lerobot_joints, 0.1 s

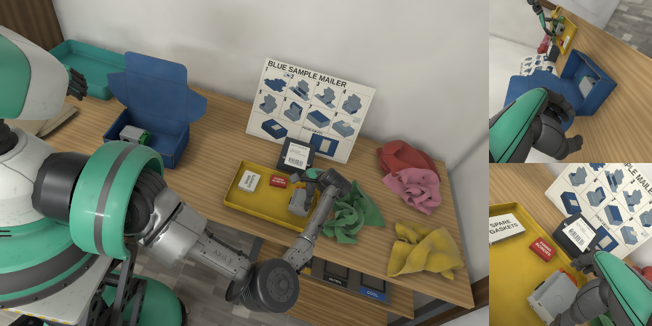R joints -24 60 39 86 83 -60 -32, 395 -603 77, 0 0 -100, 99 11 0, 96, tips 15 -9 124, 21 103 125, 4 103 125, -12 103 121, -28 101 104. L joints 29 34 -4 112 73 -92 -75, 495 199 190, 47 -5 -88, 9 100 0, 31, tips 15 -24 124, 21 -70 125, 4 -70 125, -13 -70 122, -27 -72 109. Torso joints 255. Base. Camera -229 -397 854, 67 1 -75, 17 -98 14
{"right_j1.pos": -24.3, "right_j2.pos": 60.3, "right_j3.pos": 38.6, "right_j4.pos": 86.3, "right_j5.pos": 83.3, "right_j6.pos": -59.9, "right_j7.pos": -32.3, "right_grip.pos": 100, "right_thumb_x.pos": 15.4, "right_thumb_y.pos": -9.4, "right_thumb_z.pos": 123.9, "right_index_x.pos": 20.7, "right_index_y.pos": 102.5, "right_index_z.pos": 125.3, "right_middle_x.pos": 4.1, "right_middle_y.pos": 102.9, "right_middle_z.pos": 125.4, "right_ring_x.pos": -12.4, "right_ring_y.pos": 103.3, "right_ring_z.pos": 121.3, "right_little_x.pos": -28.0, "right_little_y.pos": 101.3, "right_little_z.pos": 104.0, "left_j1.pos": 29.3, "left_j2.pos": 34.2, "left_j3.pos": -3.7, "left_j4.pos": 112.4, "left_j5.pos": 73.2, "left_j6.pos": -91.6, "left_j7.pos": -74.6, "left_grip.pos": 32, "left_thumb_x.pos": 15.2, "left_thumb_y.pos": -24.0, "left_thumb_z.pos": 124.2, "left_index_x.pos": 20.8, "left_index_y.pos": -70.2, "left_index_z.pos": 125.1, "left_middle_x.pos": 3.7, "left_middle_y.pos": -69.9, "left_middle_z.pos": 125.4, "left_ring_x.pos": -12.6, "left_ring_y.pos": -70.4, "left_ring_z.pos": 121.6, "left_little_x.pos": -27.4, "left_little_y.pos": -71.9, "left_little_z.pos": 108.8, "t1.pos": 255.4, "forward.pos": 0.0, "left.pos": 0.0, "turn_left.pos": 0.0}

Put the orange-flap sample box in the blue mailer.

{"right_j1.pos": -21.8, "right_j2.pos": 62.9, "right_j3.pos": 36.4, "right_j4.pos": 81.4, "right_j5.pos": 91.2, "right_j6.pos": -63.7, "right_j7.pos": -45.5, "right_grip.pos": 90, "right_thumb_x.pos": 15.4, "right_thumb_y.pos": 1.6, "right_thumb_z.pos": 125.9, "right_index_x.pos": 20.7, "right_index_y.pos": 99.5, "right_index_z.pos": 126.3, "right_middle_x.pos": 4.1, "right_middle_y.pos": 101.9, "right_middle_z.pos": 125.4, "right_ring_x.pos": -12.4, "right_ring_y.pos": 101.3, "right_ring_z.pos": 121.3, "right_little_x.pos": -28.0, "right_little_y.pos": 100.3, "right_little_z.pos": 105.0, "left_j1.pos": 29.5, "left_j2.pos": 34.2, "left_j3.pos": -3.6, "left_j4.pos": 112.5, "left_j5.pos": 73.2, "left_j6.pos": -91.7, "left_j7.pos": -74.5, "left_grip.pos": 33, "left_thumb_x.pos": 15.5, "left_thumb_y.pos": -23.8, "left_thumb_z.pos": 124.0, "left_index_x.pos": 20.8, "left_index_y.pos": -70.3, "left_index_z.pos": 125.1, "left_middle_x.pos": 3.7, "left_middle_y.pos": -70.3, "left_middle_z.pos": 125.6, "left_ring_x.pos": -12.6, "left_ring_y.pos": -69.8, "left_ring_z.pos": 121.6, "left_little_x.pos": -27.4, "left_little_y.pos": -71.5, "left_little_z.pos": 108.8, "t1.pos": 254.4, "forward.pos": 0.0, "left.pos": -0.1, "turn_left.pos": 0.0}
